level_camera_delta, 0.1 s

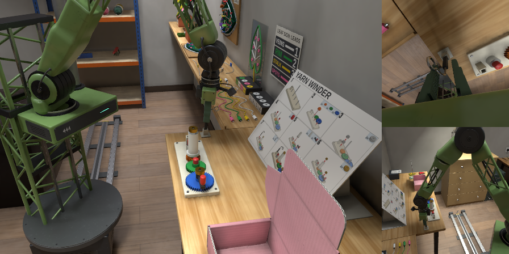R 59 514 986, -6 100 1, -10 0 -100, 28. Base. Camera 580, 0 48 88, 100 0 0

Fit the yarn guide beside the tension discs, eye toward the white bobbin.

R499515500500500500500
